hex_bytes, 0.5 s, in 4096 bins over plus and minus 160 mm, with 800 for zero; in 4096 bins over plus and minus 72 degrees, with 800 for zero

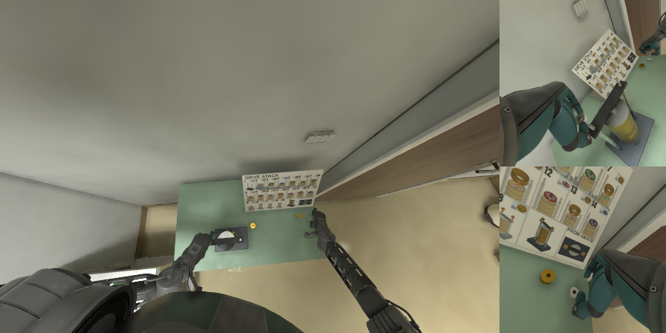R 366 1024 71, 1 100 5, 27 -5 96, 19, tips 17 23 107, 17 71 108, 7 43 74, -10 40 66. L -172 765 -46, 2 100 5, -40 6 -91, 9, tips 17 -29 106, 18 -62 108, 6 -44 66, -10 -42 59. Base. Head 14 69. Camera 1846, 0 93 36, 100 0 0

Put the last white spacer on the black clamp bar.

7D580393C800800800CD980080080080080080080080080080080080081C8379067D57D9803EEA8008008008008008008008018117FE80B80F800800800800800
